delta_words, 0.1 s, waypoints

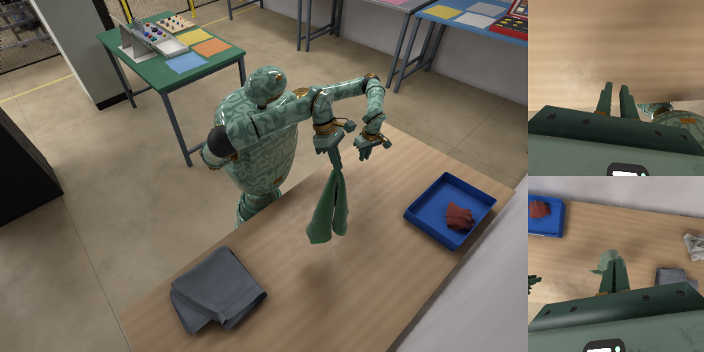R 186 676 623, 31 88 -37, -53 -16 -83, 2. L 378 934 906, 0 100 -1, -92 -1 -38, 15. Base. Camera 1975, -5 75 66, 100 6 0

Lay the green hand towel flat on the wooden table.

R right 0 tipaway 0 close 1 L up 4 near 8 tipnear 7 cw 8 tipleft 4 open 8 B500500500
